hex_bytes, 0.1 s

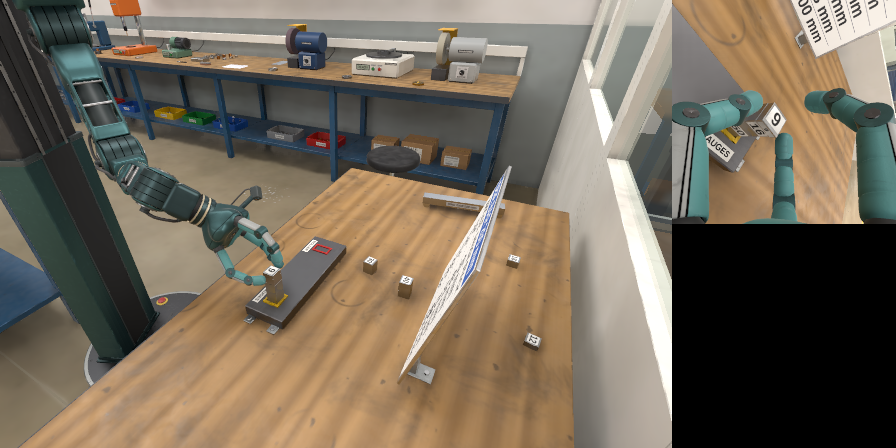R -130 430 519, 76 48 -43, -21 -45 -87, 44, tips 0 -31 153, 26 15 152, -26 15 153. Base. Camera 540, -1 55 84, 100 1 0

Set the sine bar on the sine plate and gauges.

7FB7FD7AC800800800B31800800800800800800800800800800800800
